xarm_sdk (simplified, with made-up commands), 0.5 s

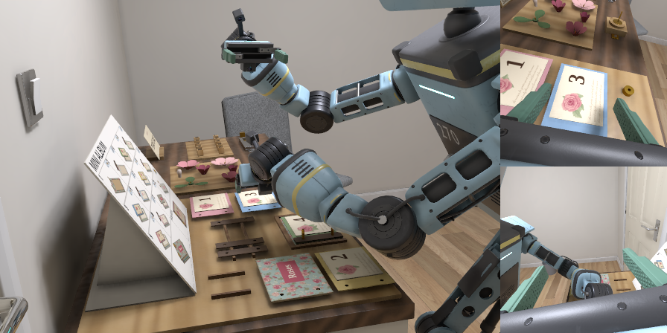R 519 -135 382, -17 98 -9, 98 18 9, 110. L 536 -180 63, 8 -81 -58, -100 -9 -1, 92. Base. Camera 604 1015 482, -4 -96 -29, -100 6 -7
right.set_servo_cartesian([518.8, -134.5, 382.4, 135.0, -82.7, 145.1])
right.set_gripper_position(850)
left.set_servo_cartesian([535.6, -179.9, 63.4, -179.0, -54.9, -85.4])
left.set_gripper_position(711)
base.move(0.0, 0.0, 0.0)

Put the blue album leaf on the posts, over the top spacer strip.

left.set_servo_cartesian([536.2, -178.0, 47.1, -179.7, -56.0, -84.4])
base.move(-0.1, -0.1, 0.0)
